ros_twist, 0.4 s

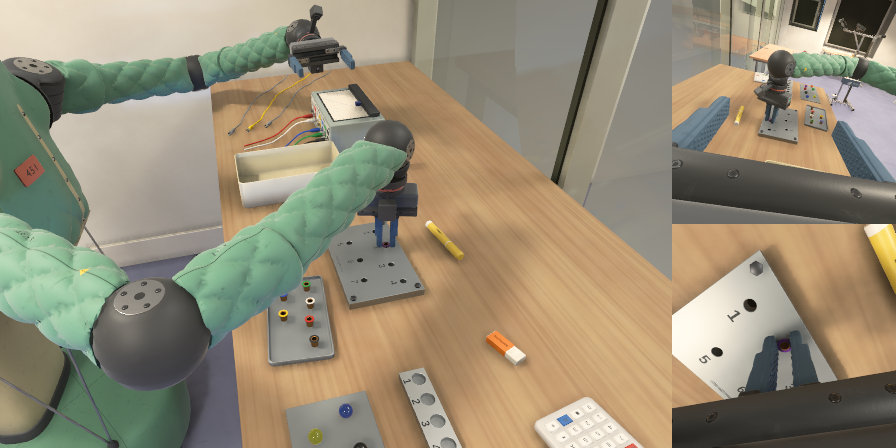R 843 -207 28, 0 0 -100, 98 -21 0, 15. L 773 141 266, 18 -98 -7, -98 -18 -1, 110. Camera 668 -948 623, 8 80 -59, 99 -13 -4

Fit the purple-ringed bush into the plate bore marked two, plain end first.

right_twist: {linear: {x: 0.000, y: 0.000, z: -0.001}, angular: {x: 0.00, y: 0.00, z: 0.00}}
right_gripper: {position: 0.026}
left_twist: {linear: {x: 0.000, y: 0.001, z: 0.000}, angular: {x: 0.00, y: 0.00, z: 0.00}}
left_gripper: {position: 0.110}
